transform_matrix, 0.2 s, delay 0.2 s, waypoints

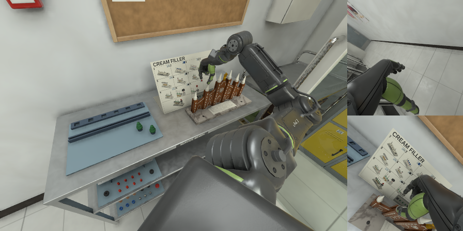R 303 -624 225, 3 -1 -100, 94 -33 4, 22, tips 15 21 125, 15 73 125, 6 43 75, -10 40 66, -21 39 60. L 268 482 256, 1 1 -100, -85 -53 -1, 96, tips 15 12 123, 21 -106 124, 4 -106 125, -13 -107 122, -28 -104 102. Base. Head -52 46. Camera 69 -64 565, 43 -55 -72, -79 -61 0
right matrix: 0.335 0.942 0.034 0.303 0.942 -0.335 -0.012 -0.624 0.000 0.036 -0.999 0.225; gripper: 0.022; thumb: 0.015 0.021 0.125; index: 0.015 0.073 0.125; middle: 0.006 0.043 0.075; ring: -0.010 0.040 0.066; little: -0.021 0.039 0.060
left matrix: 0.527 -0.850 0.005 0.268 -0.850 -0.527 0.005 0.482 -0.002 -0.007 -1.000 0.256; gripper: 0.096; thumb: 0.015 0.012 0.123; index: 0.021 -0.106 0.124; middle: 0.004 -0.106 0.125; ring: -0.013 -0.107 0.122; little: -0.028 -0.104 0.102
base: 0.000 0.000 0.000
head: -0.913 0.798

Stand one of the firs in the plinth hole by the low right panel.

right matrix: 0.145 0.989 0.024 0.349 0.989 -0.145 0.002 -0.538 0.006 0.023 -1.000 0.195; thumb: 0.015 0.020 0.125; ring: -0.010 0.040 0.065
left matrix: 0.527 -0.850 0.005 0.269 -0.850 -0.527 0.004 0.483 -0.001 -0.006 -1.000 0.256
base: 0.001 0.000 0.000
